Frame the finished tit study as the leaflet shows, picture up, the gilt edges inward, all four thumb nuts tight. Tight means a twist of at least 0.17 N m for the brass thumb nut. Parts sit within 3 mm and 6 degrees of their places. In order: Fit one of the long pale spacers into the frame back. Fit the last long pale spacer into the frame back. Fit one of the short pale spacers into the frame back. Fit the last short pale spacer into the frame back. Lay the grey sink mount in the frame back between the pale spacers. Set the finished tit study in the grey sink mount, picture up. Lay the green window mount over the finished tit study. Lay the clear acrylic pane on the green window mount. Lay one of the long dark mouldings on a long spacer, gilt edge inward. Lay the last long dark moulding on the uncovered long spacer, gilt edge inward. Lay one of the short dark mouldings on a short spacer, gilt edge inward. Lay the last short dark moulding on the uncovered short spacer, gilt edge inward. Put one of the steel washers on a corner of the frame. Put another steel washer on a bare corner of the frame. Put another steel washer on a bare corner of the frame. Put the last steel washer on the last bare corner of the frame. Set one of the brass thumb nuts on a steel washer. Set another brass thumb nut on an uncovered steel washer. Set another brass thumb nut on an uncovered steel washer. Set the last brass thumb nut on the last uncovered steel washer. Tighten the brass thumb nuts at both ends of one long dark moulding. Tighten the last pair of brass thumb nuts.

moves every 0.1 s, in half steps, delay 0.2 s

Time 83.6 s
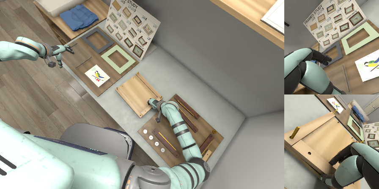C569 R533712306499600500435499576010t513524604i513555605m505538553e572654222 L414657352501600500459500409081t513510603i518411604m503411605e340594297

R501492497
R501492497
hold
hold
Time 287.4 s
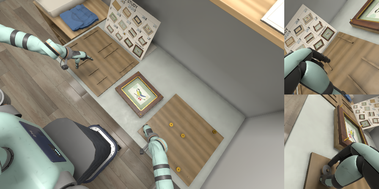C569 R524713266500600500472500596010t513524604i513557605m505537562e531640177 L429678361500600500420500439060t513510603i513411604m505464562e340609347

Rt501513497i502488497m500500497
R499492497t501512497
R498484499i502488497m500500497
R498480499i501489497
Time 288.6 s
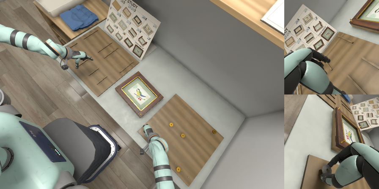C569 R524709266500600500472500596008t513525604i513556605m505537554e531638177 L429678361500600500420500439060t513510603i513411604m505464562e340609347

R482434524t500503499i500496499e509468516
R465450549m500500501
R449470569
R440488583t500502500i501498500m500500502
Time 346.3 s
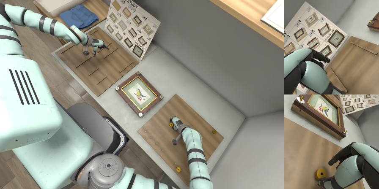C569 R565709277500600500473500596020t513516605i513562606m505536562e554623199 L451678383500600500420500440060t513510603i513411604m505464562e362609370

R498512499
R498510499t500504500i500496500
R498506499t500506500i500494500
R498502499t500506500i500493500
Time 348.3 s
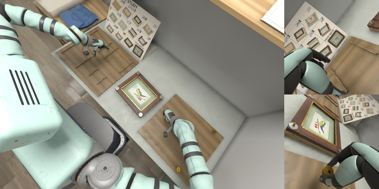C569 R544696291500600500473500596010t513523605i513554605m505537554e555615204 L451679383500600500420500439060t513510603i513411604m505464562e362609370

R407496554
R409496555
R410496556
R410496556
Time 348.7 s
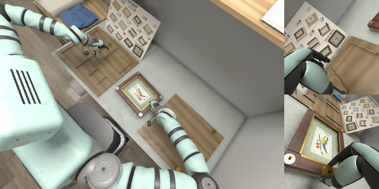C569 R524696303500600500473500596010t513523605i513554605m505537553e558619218 L451678383500600500420500439060t513510603i513411604m505464562e362609370

R410498556
R409498555502498501500
R409496555
R410496556
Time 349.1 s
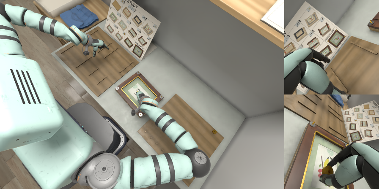C569 R505696316500600500472500596010t513523605i513554605m505537553e557627237 L451678383500600500420500439060t513510603i513411604m505464562e362609370

R411498554
R411496554
R414498551
R426514542e450522572
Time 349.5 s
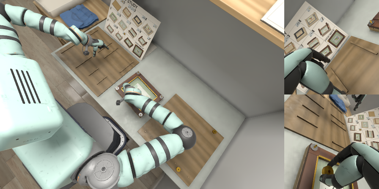C569 R488696327500600500472500596010t513523605i513554605m505537553e550633258 L451678383500600500420500439060t513510603i513411604m505464562e362609370

R446528531
R473520516
R494506501
hold
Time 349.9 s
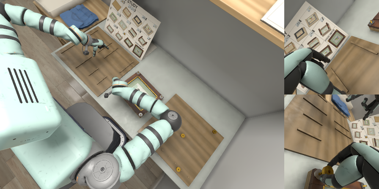C569 R475700335500600500472500596010t513523605i513554605m505537553e541638270 L451679383500600500420500440060t513510603i513411604m505464562e362609370

R502498497
hold
hold
Rt500511497m500501499
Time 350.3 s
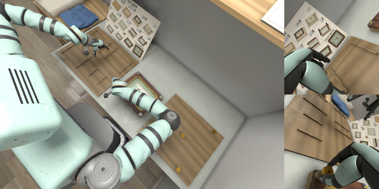C569 R475700335500600500472500596010t513523605i513554605m505537553e541639270 L451678383500600500420500440060t513510603i513411604m505464562e362609370

R502498497
hold
hold
hold
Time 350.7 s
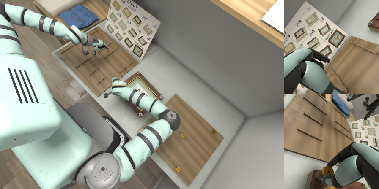C569 R476700335500600500472500596010t513523605i513554605m505538552e541639269 L451678383500600500420500440060t513510603i513411604m505464562e362609370

R499500497
R499504497
hold
hold
R499500497
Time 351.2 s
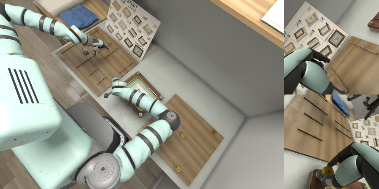C569 R476701335500600500472500596010t513523605i513554605m505538552e541639269 L451679383500600500420500440060t513510603i513411604m505464562e362609370

R499502497
R501502496
R502502497
hold
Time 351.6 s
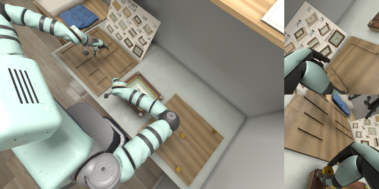C569 R476702335500600500472500596010t513523605i513554605m505538552e541640269 L451678383500600500420500440060t513510603i513411604m505464562e362609370

R499498497
hold
hold
R499500497
R499504497
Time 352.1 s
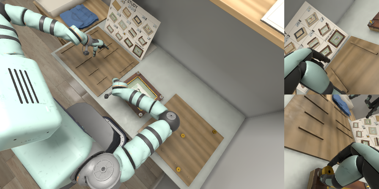C569 R476702335500600500472500596010t513523605i513554605m505538552e541640269 L451678383500600500420500440060t513510603i513411604m505464562e362609370

R499504497
R501504498t500509498i501492498
R501502498t500503499i500497499
Rt500499500i500501500
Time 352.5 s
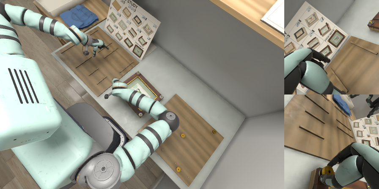C569 R476704335500600500472500596010t513523605i513554605m505538552e541641269 L451678383500600500420500440060t513510603i513411604m505464562e362609370

R499498497t500499500i500501500
Rt500498500i500502500
Rt500498500i500502500
Rt500494500i500505500m500499502
Rt500495500i500505500m500499505
Rt500497500m500498506
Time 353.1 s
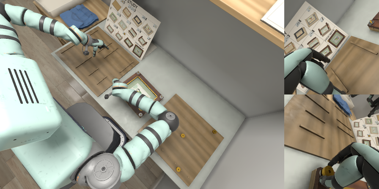C569 R476704335500600500472500596018t512518605i512560605m505538553e540642269 L451678383500600500420500440060t513510603i513411604m505464562e362609370

Rm500499506
Rm500500505
hold
Rm500500502
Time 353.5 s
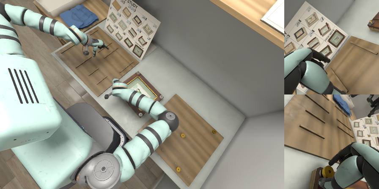C569 R476704335500600500472500596020t512516605i512562605m505536560e540642269 L451678383500600500420500440060t513510603i513411604m505464562e362609370

hold
hold
R499476497m500500501
R505458496
R529456488
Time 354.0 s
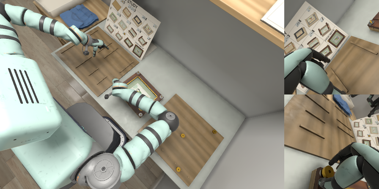C569 R476702335500600501472500596020t512516605i512562605m506536562e541641269 L451679383500600500420500440060t513510603i513411604m505464562e362609370

R558466481
R580480476
R594492471
R599498470
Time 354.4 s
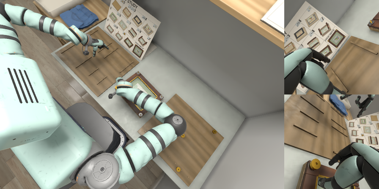C569 R487696332500600501472499596020t512516605i512562605m506536563e548633261 L451678383500600500420500440060t513510603i513411604m505464562e362609370

R598498471498500499500
R596498470
R596496470
R598498471
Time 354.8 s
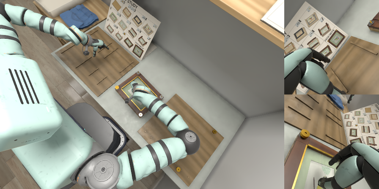C569 R511696325500600500472500596020t512516605i512562605m506536563e555628245 L451678383500600500420500440060t513510603i513411604m505464562e362609370

R598498471
R596498470
R596496467
R587496455
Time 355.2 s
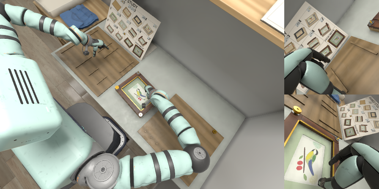C569 R533696319500600500472500596020t512516605i512562605m506536563e558623233 L451678383500600500420500440060t513510603i513411604m505464562e362609370

R580498440
R569498428
R563498419
R560498417e491492430
